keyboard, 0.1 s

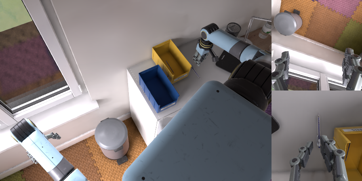R 336 1072 760, 1 100 -1, -89 0 -45, 18. L -395 1000 262, 0 100 0, -68 0 -74, 104. Camera 1171, -1 88 48, 100 2 0

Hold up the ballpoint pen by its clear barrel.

R> f16 s1
